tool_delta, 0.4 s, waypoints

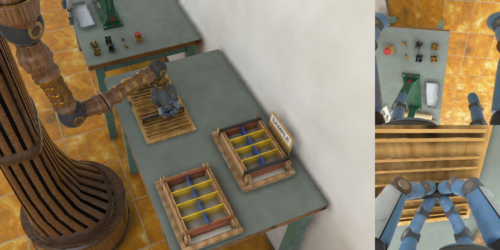R -86 1445 1340, 13 99 5, 91 -10 -40, 15, tips 0 -17 178, 16 -2 177, -2 17 178, -18 2 177. L -537 1206 1836, 8 100 2, -35 4 -94, 195, tips 0 110 179, 110 0 179, 0 -110 179, -110 0 179. Base. Camera 1487, 0 76 66, 100 0 0

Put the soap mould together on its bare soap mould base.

R503508440500500500485t500509495i491506495m505487493r512493493 L500500500500500500500 B500501500
